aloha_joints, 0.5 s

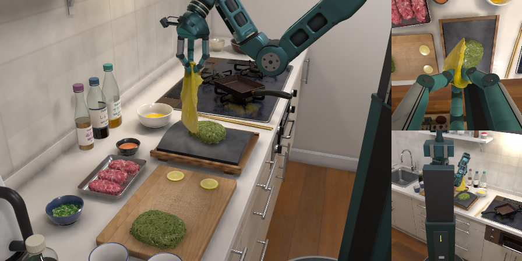R joints 33 35 109 37 -112 146, 495 -196 301, 4 -1 -100, -91 -41 -3, 3, tips 0 -8 154, 9 5 152, -9 5 152. Torso joints 811. Base. Camera 722 943 681, -18 -87 -45, -98 21 0
[0.578, 0.616, 1.901, 0.639, -1.963, 2.552, 0.02, 0.000, -0.008, 0.154, 0.009, 0.005, 0.152, -0.009, 0.005, 0.152, 0.811, 0.000, 0.000, 0.000]

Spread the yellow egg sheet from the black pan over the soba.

[0.594, 0.579, 1.964, 0.656, -1.949, 2.511, 0.00, 0.000, 0.004, 0.147, -0.002, -0.001, 0.146, 0.002, -0.001, 0.146, 0.811, 0.000, 0.000, 0.000]
